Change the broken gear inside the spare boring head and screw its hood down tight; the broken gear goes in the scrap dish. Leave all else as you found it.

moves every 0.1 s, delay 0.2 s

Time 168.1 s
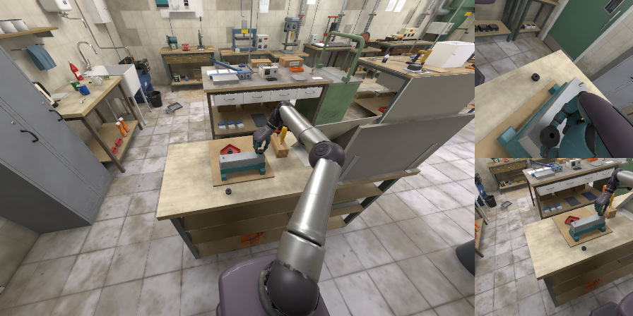C544 R531640408500600500410499457015t515525624i515565626m507544571r490540563l479540557e568585336

R500499499501521500500t501507499i501493498m500500497r500500497l500500498
R500499499500537500500t501508499m500500497r500500497l500500498
R500499499500553500500m500500497r500501498l500501498
R500499499500565501500t501509498i501491498r500501498e522452449
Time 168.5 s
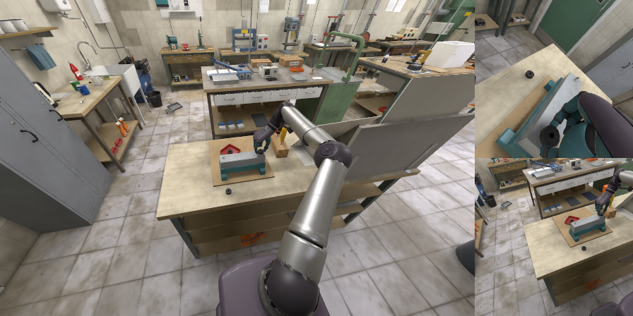C544 R531640408500600500404500471016t515524624i515566626m507544567r490540560l479540554e571582334

R500499499500572501500t500511498i501490498m500500498l500501499
R500499499500574501500t501512497i502488497m500501498r500501498l500501499
R500500499500575500500t501513497i502487497l500501499
R500500499501570500500t502515496i502486496l500501499
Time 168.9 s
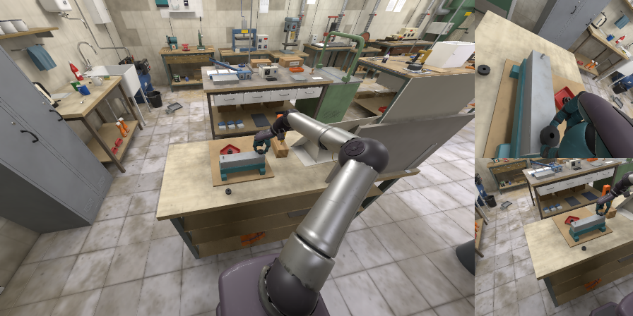C544 R531640408500600499408501540016t515524625i515566626m507544565r490541558l479541553e577569320

R501500499501562500500t503516496i502484495m500500499r499501499
R501500499502555500500l500500499
R501499499501550500500
R500499498501548500500r500501499e426482493
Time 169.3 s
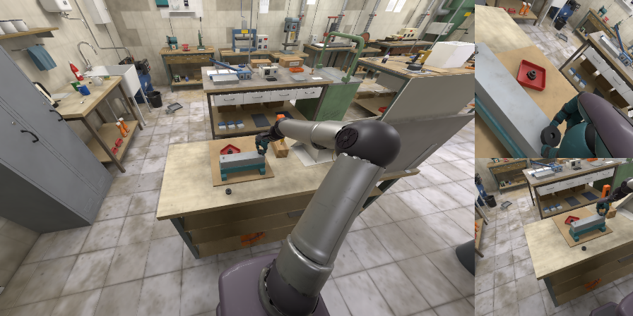C544 R532641409500600499461501592015t514525624i515565625m507545563r490542557l478542551e561550308

R500499498501546500500
R500499498501547499500
R500499498500551499500
R500499498500556499500e434511509
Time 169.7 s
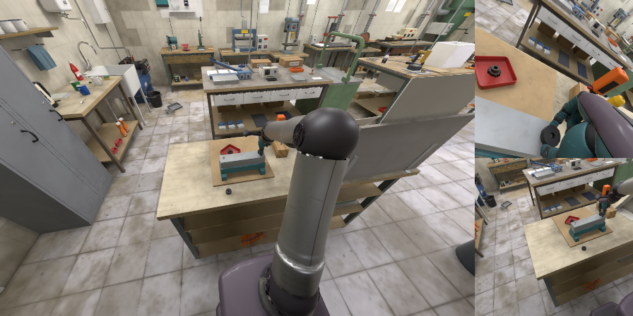C544 R532641409498600499513501599015t515525624i515566625m507545563r490543556l478542551e538542306

R500499499500562499500
R501499499500568498500
R500499498499572498500
R500499498499574498500
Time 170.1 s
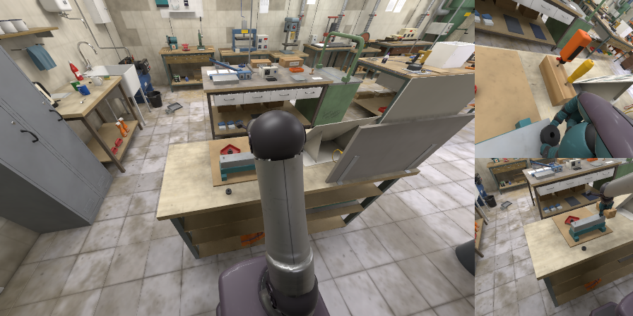C544 R532641408497600500569502573015t515525624i515566625m507545563r490543556l478542551e518545308

R499499498499575499500
R499499498499575499500
R499499498498566499500
R499499498498554500500
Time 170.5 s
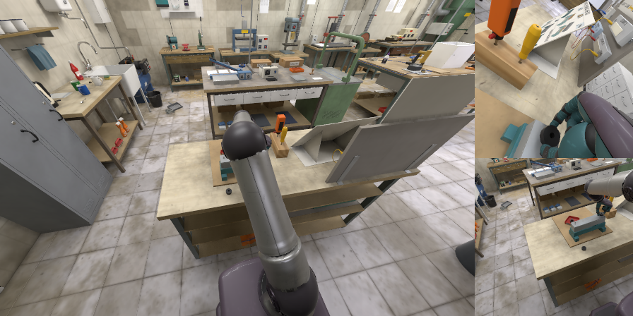C544 R533641408499600501600501499015t515525624i515565625m507545563r490543556l478542551e504557319

R499499498498537500500
R499499498499524500500t502514497i502486496
R499499498499511500500t501506499i501494499
R499499499500501500500t499500500i500501500
